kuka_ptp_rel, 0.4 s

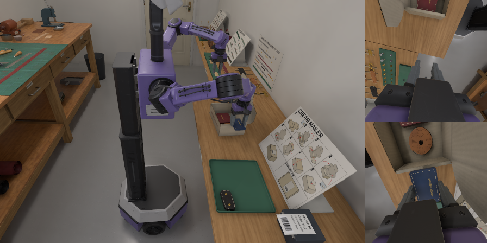R joints 123 31 49 106 -46 -74 -12, 481 -132 125, 0 -1 -100, 100 3 0, 59. L joints 143 62 47 116 -35 -104 -13, 441 279 247, 0 0 -100, -100 0 0, 31. Torso joints 738. Base. Camera 44 -1055 841, 11 79 -60, 99 -11 5

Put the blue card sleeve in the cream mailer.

R: PTP_REL {A1 -3.02, A2 -14.64, A3 4.02, A4 -8.70, A5 4.33, A6 0.54, A7 5.40}
R: GRIP(49.4)
L: PTP_REL {A1 -0.05, A2 -0.10, A3 0.02, A4 -0.12, A5 0.06, A6 0.00, A7 -0.05}
